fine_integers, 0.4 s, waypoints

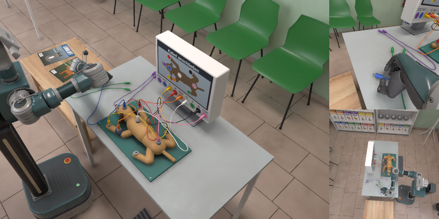R 525 145 20, 30 35 -89, 77 -64 1, 13, tips 17 27 106, 17 66 108, 6 44 74, -10 40 66, -22 39 59. Base. Camera 146 -1198 1209, 35 58 -74, 86 -51 0
52458,14480,2006,-26049,-12255,-6376,1277,1716,2726,10615,1725,6645,10799,628,4361,7426,-977,4040,6610,-2168,3906,5914,0,0,0

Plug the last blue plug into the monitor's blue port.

52944,15127,-438,-25916,-12411,-6325,1376,1756,2739,10605,1717,6615,10796,623,4396,7450,-979,4052,6558,-2152,3906,5917,-3,17,-4
